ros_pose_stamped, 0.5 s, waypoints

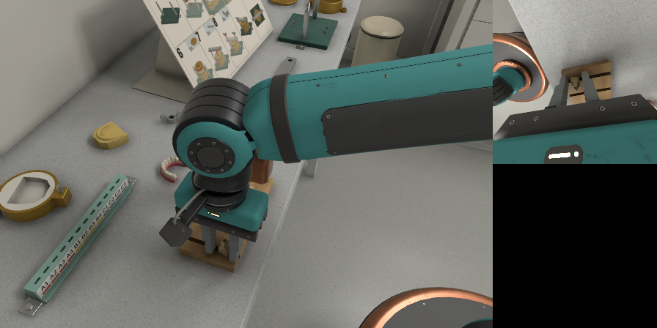R 561 103 33, 0 0 -100, 100 -1 0, 27. Camera 430 401 522, 23 -68 -70, -94 -34 3
pose: {position: {x: 0.5608, y: 0.1026, z: 0.0333}, orientation: {x: 0.712, y: 0.702, z: 0.000, w: 0.000}}
gripper: {position: 0.0267}

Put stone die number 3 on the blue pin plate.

pose: {position: {x: 0.5607, y: 0.1019, z: 0.0328}, orientation: {x: 0.712, y: 0.702, z: 0.000, w: 0.000}}
gripper: {position: 0.0077}
